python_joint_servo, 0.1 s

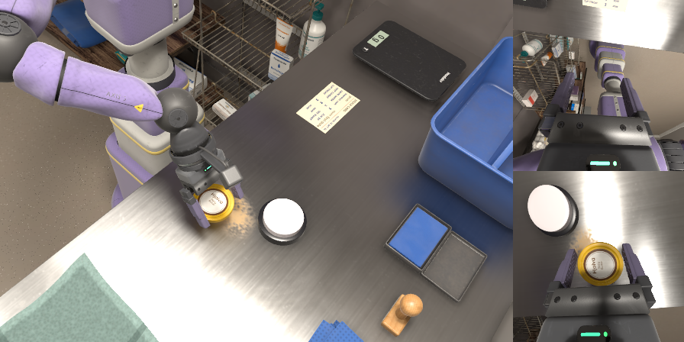R joints 101 55 -119 101 59 -49 -116, 451 -223 61, 52 -2 -85, -3 -100 0, 66. L joints 121 46 -91 106 114 -102 62, 324 138 255, 0 0 -100, 0 -100 0, 68. Torso joints 410. Camera 695 -485 699, -32 46 -83, 75 66 8
right.servo_j([1.771, 0.956, -2.077, 1.768, 1.033, -0.852, -2.023])
right.gripper.move(0.066)
left.servo_j([2.117, 0.806, -1.595, 1.853, 1.987, -1.786, 1.088])
left.gripper.move(0.068)
torso.move(0.410)

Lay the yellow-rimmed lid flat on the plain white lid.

right.servo_j([1.752, 0.741, -2.063, 1.525, 1.164, -0.807, -2.100])
right.gripper.move(0.060)
left.servo_j([2.115, 0.809, -1.596, 1.858, 1.986, -1.783, 1.090])
torso.move(0.411)
